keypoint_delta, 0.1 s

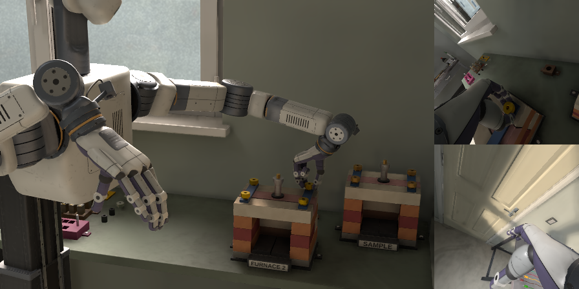R -137 405 939, 0 100 0, 91 0 -41, 96, tips 15 -12 123, 21 106 124, 4 106 125, -13 107 122, -28 104 102. L 277 687 1805, 0 100 0, 73 0 -69, 22, tips 15 -28 125, 24 -65 126, 6 -65 126, -10 -40 66, -22 -39 60. Base. Camera 896, 0 30 95, 100 0 0

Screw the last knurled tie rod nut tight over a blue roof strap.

R500500500t500500500 L500501500487500510513500490t502490497i499505498m500504497r500500498l501500498 B500500500
